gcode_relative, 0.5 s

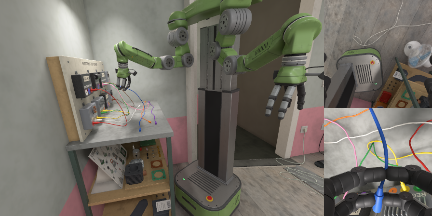R 472 -325 1063, -6 -31 -95, 79 57 -23, 0, tips 18 3 127, 18 15 127, -18 11 129, -18 -10 129. L 240 478 1019, 0 0 -100, 99 -14 0, 126, tips 18 74 147, 18 -74 147, -18 -74 147, -18 74 147. Base. Camera 876 598 1199, -58 -76 -28, -78 62 -7

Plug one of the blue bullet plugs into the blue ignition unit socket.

T1 G91 G1 X91.6 Y70.4 Z44.9 A-2.2 B4.8 C23.3 S0.0
T2 G91 G1 X-0.1 Y0.4 Z-0.1
